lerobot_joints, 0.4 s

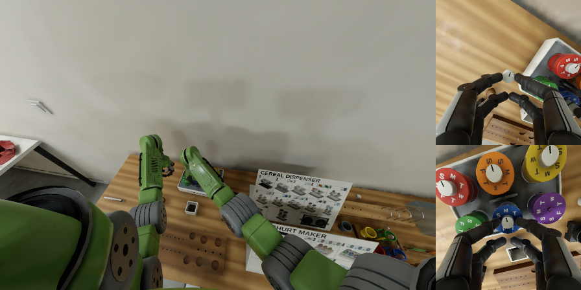R joints -46 23 34 32 145 108 -61, 450 188 112, 0 0 -100, -29 -96 0, 25, tips 18 -21 147, 18 20 147, -18 11 144, -18 -11 144. L joints 24 -16 69 46 138 122 -130, 464 367 145, 0 0 -100, 43 -90 0, 17, tips 18 16 146, 18 -17 146, -18 -6 143, -18 8 143. Torso joints 816. Base. Camera 109 15 878, 63 10 -77, 16 -99 0
{"right_j1.pos": -46.3, "right_j2.pos": 23.2, "right_j3.pos": 34.1, "right_j4.pos": 31.6, "right_j5.pos": 145.4, "right_j6.pos": 107.7, "right_j7.pos": -61.2, "right_grip.pos": 20, "right_thumb_x.pos": 18.2, "right_thumb_y.pos": -20.5, "right_thumb_z.pos": 146.8, "right_index_x.pos": 18.4, "right_index_y.pos": 20.2, "right_index_z.pos": 146.6, "right_middle_x.pos": -18.4, "right_middle_y.pos": 10.6, "right_middle_z.pos": 143.6, "right_ring_x.pos": -18.4, "right_ring_y.pos": -11.4, "right_ring_z.pos": 143.8, "left_j1.pos": 23.7, "left_j2.pos": -16.0, "left_j3.pos": 68.8, "left_j4.pos": 45.9, "left_j5.pos": 137.9, "left_j6.pos": 122.0, "left_j7.pos": -130.4, "left_grip.pos": 14, "left_thumb_x.pos": 18.4, "left_thumb_y.pos": 16.5, "left_thumb_z.pos": 146.4, "left_index_x.pos": 18.4, "left_index_y.pos": -16.8, "left_index_z.pos": 146.5, "left_middle_x.pos": -18.4, "left_middle_y.pos": -6.4, "left_middle_z.pos": 143.5, "left_ring_x.pos": -18.4, "left_ring_y.pos": 8.3, "left_ring_z.pos": 143.3, "t1.pos": 815.6, "forward.pos": 0.0, "left.pos": 0.0, "turn_left.pos": 0.0}

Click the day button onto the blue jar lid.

{"right_j1.pos": -46.1, "right_j2.pos": 20.6, "right_j3.pos": 38.2, "right_j4.pos": 32.9, "right_j5.pos": 143.5, "right_j6.pos": 111.6, "right_j7.pos": -63.4, "right_grip.pos": 21, "right_thumb_x.pos": 18.2, "right_thumb_y.pos": -21.5, "right_thumb_z.pos": 146.9, "right_index_x.pos": 18.4, "right_index_y.pos": 20.5, "right_index_z.pos": 146.6, "right_middle_x.pos": -18.4, "right_middle_y.pos": 20.0, "right_middle_z.pos": 145.8, "right_ring_x.pos": -18.4, "right_ring_y.pos": -18.4, "right_ring_z.pos": 145.8, "left_j1.pos": 23.7, "left_j2.pos": -16.0, "left_j3.pos": 68.8, "left_j4.pos": 45.9, "left_j5.pos": 137.9, "left_j6.pos": 122.0, "left_j7.pos": -130.4, "left_grip.pos": 2, "left_thumb_x.pos": 18.4, "left_thumb_y.pos": 10.8, "left_thumb_z.pos": 144.4, "left_index_x.pos": 18.4, "left_index_y.pos": -7.4, "left_index_z.pos": 143.5, "left_middle_x.pos": -18.4, "left_middle_y.pos": -6.3, "left_middle_z.pos": 143.3, "left_ring_x.pos": -18.4, "left_ring_y.pos": 8.2, "left_ring_z.pos": 143.1, "t1.pos": 815.6, "forward.pos": 0.0, "left.pos": 0.1, "turn_left.pos": 0.0}
